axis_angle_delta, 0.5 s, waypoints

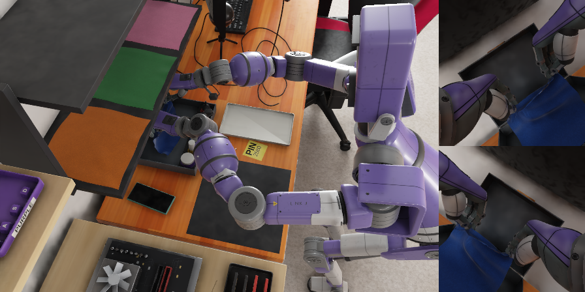R 755 -158 116, 46 11 -88, 87 15 47, 0, tips 16 53 119, 23 55 126, 3 54 125, -13 49 122. L 755 -32 106, 46 -10 -88, -87 14 -47, 0, tips 16 -48 122, 23 -57 125, 3 -54 124, -13 -51 122. Base. Camera 363 683 1128, 14 -56 -82, -97 -23 -1

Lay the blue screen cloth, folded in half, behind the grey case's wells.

right position: 2.1 0.0 -2.2; rotation: -0.23 0.97 0.03 4.2; thumb: 0.4 2.2 -1.4; index: -0.3 -2.1 -1.1; middle: 0.2 -1.0 -0.5; ring: 0.0 0.0 0.0
left position: 2.1 0.0 -2.2; rotation: 0.14 0.99 0.10 4.0; thumb: 0.4 -2.7 -1.7; index: -0.3 2.1 -1.0; middle: 0.2 0.9 -0.4; ring: 0.0 0.0 0.0
base: 0.0 0.0 0.0
